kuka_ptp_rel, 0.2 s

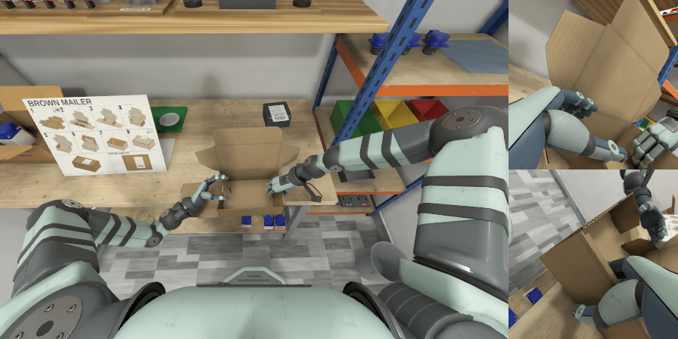R joints 113 28 31 110 7 -9 -108, 430 -97 925, 13 -8 -99, -6 99 -8, 34, tips 13 23 105, 18 70 105, 3 69 106, -11 67 102. L joints 67 50 38 103 -70 -10 -38, 419 103 982, 5 -100 -5, -97 -4 -23, 59, tips 17 -5 107, 18 -76 106, 4 -78 105, -6 -82 102. Torso joints 823. Base. Head 0 56. Camera 123 1 1544, 56 0 -83, 0 -100 0

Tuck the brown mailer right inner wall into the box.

R: PTP_REL {A1 0.10, A2 -1.03, A3 0.29, A4 -0.15, A5 0.64, A6 0.69, A7 0.74}
R: GRIP(30.4)
R: SET_thumb({thumb_x 0.0, thumb_y 1.8, thumb_z -0.5})
R: SET_middle({middle_x 0.0, middle_y -0.4, middle_z -1.0})
L: GRIP(62.0)
